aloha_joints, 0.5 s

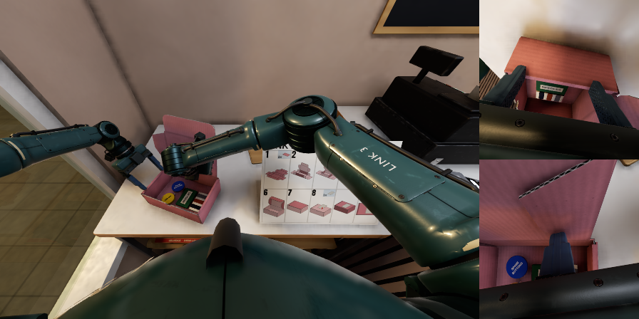R joints 88 -12 -112 77 57 -78 112, 495 103 129, 58 -12 -81, -22 -98 -1, 0. L joints 83 48 -109 63 124 -72 -110, 500 308 84, -18 -41 -90, 91 -42 1, 87. Torso joints 450. Base. Head -4 47. Camera 105 -6 578, 69 -4 -73, -6 -100 0
[1.441, 0.834, -1.905, 1.107, 2.172, -1.262, -1.916, 0.79, 1.533, -0.202, -1.961, 1.343, 0.989, -1.366, 1.952, 0.00, 0.450, 0.000, 0.000, 0.000, -0.063, 0.817]

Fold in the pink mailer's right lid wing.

[1.430, 0.817, -1.918, 1.097, 2.159, -1.254, -1.909, 0.80, 1.594, -0.135, -1.985, 1.588, 0.951, -1.347, 1.979, 0.00, 0.443, 0.000, 0.000, 0.000, -0.063, 0.817]
